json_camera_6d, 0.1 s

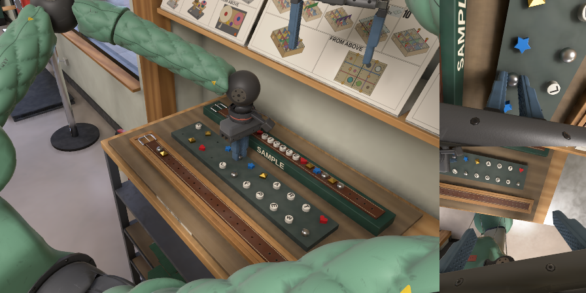R 177 -159 594, -1 80 59, 88 29 -37, 110. L 56 21 1047, -1 80 59, -79 36 -50, 17. Camera 683, 1 -80 -59
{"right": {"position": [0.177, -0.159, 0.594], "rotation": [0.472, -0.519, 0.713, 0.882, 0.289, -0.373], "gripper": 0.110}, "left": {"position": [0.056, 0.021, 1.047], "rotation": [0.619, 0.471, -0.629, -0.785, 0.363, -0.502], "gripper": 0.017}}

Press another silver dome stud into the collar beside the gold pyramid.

{"right": {"position": [0.177, -0.159, 0.594], "rotation": [0.472, -0.519, 0.712, 0.882, 0.288, -0.374], "gripper": 0.110}, "left": {"position": [0.056, 0.014, 1.041], "rotation": [0.619, 0.470, -0.629, -0.785, 0.364, -0.501], "gripper": 0.000}}
